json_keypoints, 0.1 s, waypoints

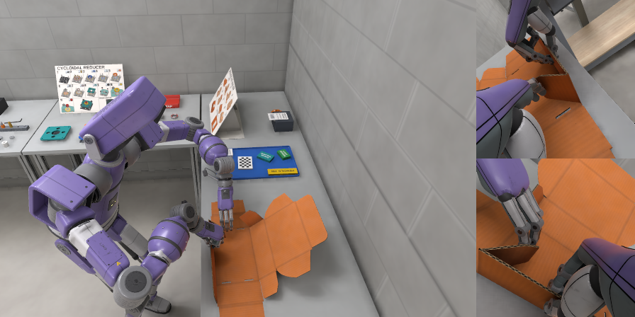R 427 39 52, -4 -1 -100, 92 39 -4, 0, tips 15 34 123, 22 46 124, 6 47 123, -10 43 56. L 407 200 41, -4 8 -100, -41 91 9, 96, tips 15 36 106, 21 -130 106, 4 -130 108, -12 -131 104. Base. Camera 756 -667 1093, -24 74 -62, 95 31 0
{"right": {"points": [431.6, 40.4, 171.6, 417.5, 34.9, 52.1, 436.0, 42.6, 51.2], "thumb": [15.3, 34.4, 122.8], "index": [22.3, 45.8, 123.6], "middle": [6.0, 46.9, 123.0], "ring": [-10.0, 43.3, 56.1]}, "left": {"points": [411.9, 189.9, 160.8, 383.8, 252.3, 46.4, 430.9, 146.8, 36.1], "thumb": [15.2, 36.2, 106.2], "index": [21.0, -130.4, 106.1], "middle": [4.0, -130.4, 108.1], "ring": [-12.5, -130.6, 104.0]}, "base": [0.0, 0.0, 0.000]}

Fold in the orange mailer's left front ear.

{"right": {"points": [430.5, 40.1, 165.2, 416.6, 34.5, 45.7, 435.0, 42.2, 44.8], "thumb": [20.3, 71.4, 102.8], "index": [17.9, 29.0, 114.3], "middle": [4.5, 31.0, 112.8], "ring": [-10.0, 43.4, 56.1]}, "left": {"points": [399.5, 235.9, 202.5, 372.2, 298.7, 88.1, 418.1, 192.6, 77.8], "thumb": [14.5, 36.5, 105.9], "index": [21.0, -129.4, 107.1], "middle": [3.6, -130.2, 108.0], "ring": [-12.6, -130.8, 103.7]}, "base": [0.2, -0.3, 0.000]}
